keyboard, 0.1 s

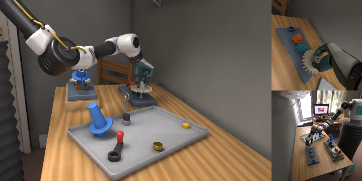R 38 263 969, 3 100 0, 66 -2 75, 22, tips 15 29 124, 24 65 125, 6 66 126, -10 42 56, -22 41 51. Base. Camera 354, 1 29 96, 100 -4 0

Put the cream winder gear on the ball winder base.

> x15
